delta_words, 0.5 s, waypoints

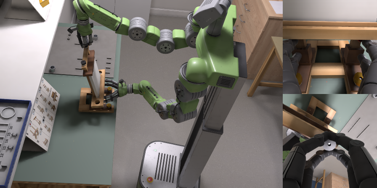R -201 1163 1345, 3 100 0, -56 1 83, 0, tips 19 -6 146, 18 1 145, -18 4 145, -18 -2 144. L -89 1480 1282, -98 21 -1, -1 0 100, 125, tips 19 71 146, 18 -70 147, -18 -70 147, -18 70 147. Base. Camera 1579, 7 76 65, 100 -10 0

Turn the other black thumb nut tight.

R up 1 near 1 cw 2 open 21t499488501i500516502m500513502r500483503 L right 0 tipaway 0 close 1t500499500i500501500m500500500r500501500 B500500500
